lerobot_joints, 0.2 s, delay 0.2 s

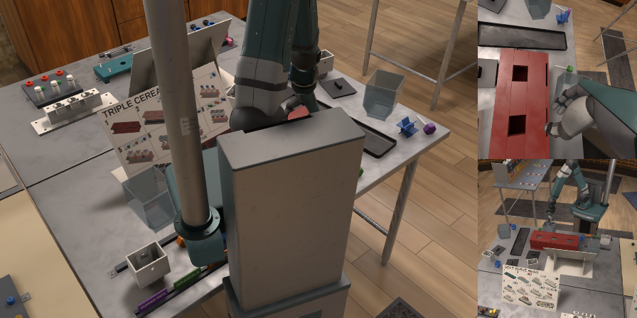R joints 43 16 141 20 71, 332 -191 1013, 26 52 -81, -31 -75 -58, 28, tips 15 25 124, 21 68 125, 4 68 125. Torso joints 763. Base. Camera -627 260 1811, 72 -22 -66, -32 -95 -4
{"j1.pos": 43.0, "j2.pos": 16.4, "j3.pos": 140.7, "j4.pos": 19.8, "j5.pos": 70.9, "grip.pos": 29, "thumb_x.pos": 15.0, "thumb_y.pos": 25.3, "thumb_z.pos": 124.3, "index_x.pos": 20.8, "index_y.pos": 68.4, "index_z.pos": 125.4, "middle_x.pos": 3.8, "middle_y.pos": 68.5, "middle_z.pos": 124.9, "t1.pos": 763.1, "forward.pos": 0.0, "left.pos": 0.0, "turn_left.pos": 0.0}

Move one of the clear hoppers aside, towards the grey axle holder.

{"j1.pos": 57.9, "j2.pos": 15.7, "j3.pos": 140.6, "j4.pos": 27.0, "j5.pos": 83.3, "grip.pos": 29, "thumb_x.pos": 15.0, "thumb_y.pos": 25.0, "thumb_z.pos": 124.4, "index_x.pos": 20.8, "index_y.pos": 68.7, "index_z.pos": 125.6, "middle_x.pos": 3.8, "middle_y.pos": 67.7, "middle_z.pos": 125.4, "t1.pos": 763.1, "forward.pos": 0.1, "left.pos": 0.0, "turn_left.pos": 0.0}
